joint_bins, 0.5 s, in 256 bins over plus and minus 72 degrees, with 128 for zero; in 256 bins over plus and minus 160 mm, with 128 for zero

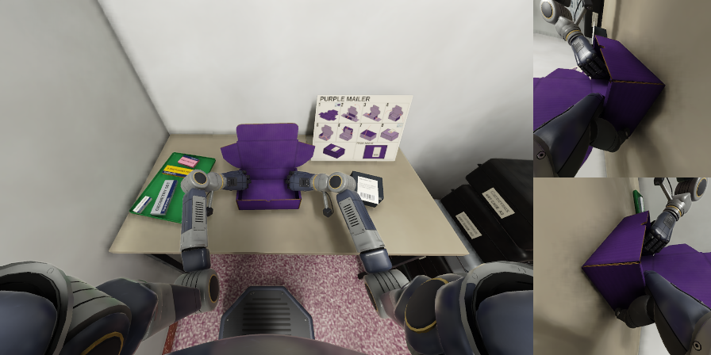R joints 44 24 -54 83 55 -58 -99, 559 -127 828, 61 -1 -79, 4 100 1, 8, tips 12 37 124, 20 60 124, 4 58 125, -13 58 122, -28 65 109. L joints -20 19 30 82 36 -74 -115, 560 113 831, 61 0 -79, -2 100 -2, 4, tips 16 -40 122, 20 -59 124, 4 -59 124, -12 -60 121, -28 -60 109. Torso joints 605. Base. Head 0 52. Camera 107 -1 1459, 61 0 -79, 0 -100 0

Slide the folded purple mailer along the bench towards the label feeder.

126 130 128 125 131 129 125 0 128 120 131 128 128 128 128 128 129 128 130 129 128 128 128 127 127 128 130 127 130 131 0 126 146 138 128 120 131 128 123 130 128 126 129 128 128 128 128 128 128 128 128 128
